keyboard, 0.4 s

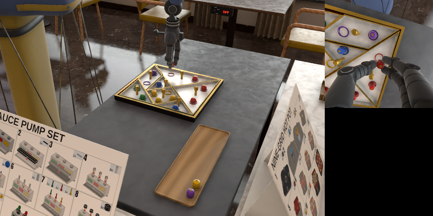R 58 657 1445, 1 100 4, 28 -5 96, 12, tips 0 -17 177, 15 17 177, -15 17 178. Base. Camera 737, 1 53 85, 100 -2 0

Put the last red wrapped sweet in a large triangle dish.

> f11 w1 x12
